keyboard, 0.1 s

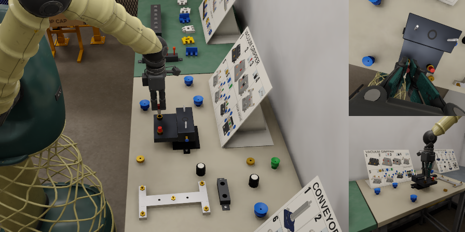R -84 878 1096, 0 100 0, 4 0 -100, 7. Camera 1017, -2 65 76, 100 3 0

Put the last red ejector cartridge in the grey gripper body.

> f1 w1 x7
